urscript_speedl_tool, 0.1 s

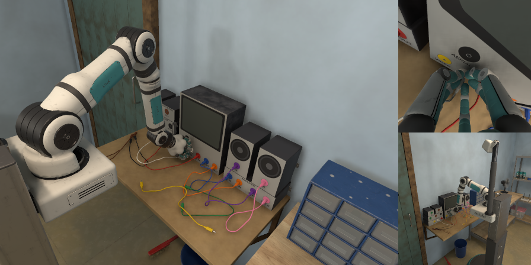R -7 795 1037, 51 68 52, 53 23 -82, 17, tips 0 -16 147, 15 -5 146, 10 13 147, -10 14 147, -16 -6 147. Base. Camera 853, 4 55 83, 100 -7 0

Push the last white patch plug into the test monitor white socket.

speedl(in_tool([-0.017, 0.006, -0.019, 0.00, 0.00, 0.00]), a=5)
rq_move(234)
set_thumb([0.000, 0.000, 0.000])
set_index([0.000, 0.000, 0.000])
set_middle([0.000, 0.000, 0.000])
set_ring([0.000, 0.000, 0.000])
set_little([0.000, 0.000, 0.000])
set_base([0.000, 0.000, 0.00])
